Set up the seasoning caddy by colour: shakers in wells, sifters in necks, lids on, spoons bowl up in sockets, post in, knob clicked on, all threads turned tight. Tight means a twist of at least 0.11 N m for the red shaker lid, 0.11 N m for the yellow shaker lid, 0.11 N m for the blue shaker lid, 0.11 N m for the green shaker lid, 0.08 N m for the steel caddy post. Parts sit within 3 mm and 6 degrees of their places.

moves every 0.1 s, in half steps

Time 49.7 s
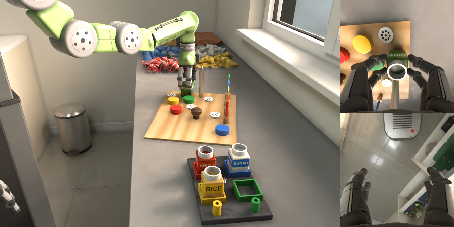C527 R410594333500600500577500564126t518426647i518574647m482574647r482426647e346559366 L514614534500600500528500596042t518529646i518471646m482471647r482529647e459551479

L498494499t500482495i500524492m500525492r500476492
L498476499t500482495i500525492m500526492r500475492
L498452501m500525492
L498426499500498500500
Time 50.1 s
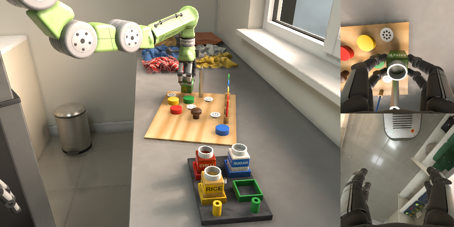C527 R411594333500600500577500564126t518426647i518574647m482574647r482426647e346559366 L514607534500600500528500596040t518528646i518472646m482472646r482528646e459550479

L496408495500496500500
L498412478500496500500
L500426452500496500500
L503446418499494502500
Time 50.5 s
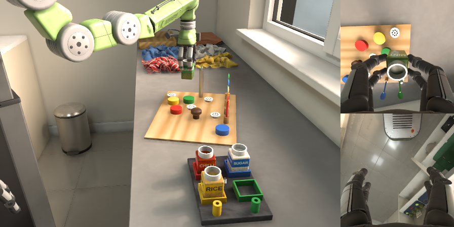C527 R410594333500600500577500564126t518426647i518574647m482574647r482426647e346559366 L514590527501600501524499597040t518528646i518472646m482472646r482528646e458543476

L505460389499494502500
L505478374498494501500
L504490370498494501500
L502496371498492501500
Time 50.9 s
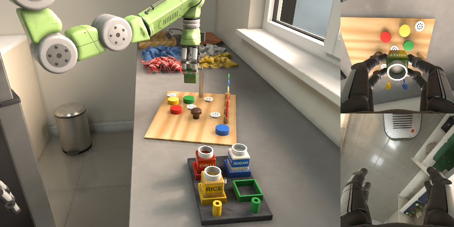C527 R410594333500600500577500564126t518426647i518574647m482574647r482426647e346559366 L516586501500600501520499598040t518528646i518472646m482472646r482528646e454543461

L503498373498492501500
L505498372498492501500e480512441
L506500370498492501500e486522448
Re500498500 L507500372498492501500e491522453
